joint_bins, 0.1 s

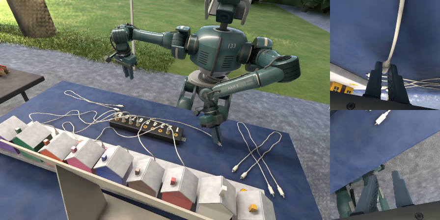R joints 126 85 -113 110 106 -109 48, 329 -414 173, -18 6 -98, -34 -94 0, 24. L joints 102 7 -121 97 72 -87 -41, 492 87 40, 43 44 -79, -72 69 0, 11. Torso joints 260. Base. Camera 1067 -26 597, -77 -19 -62, -29 96 7

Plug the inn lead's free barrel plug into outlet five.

128 128 128 128 128 128 128 55 132 135 140 123 144 123 125 0 128 128 128 128
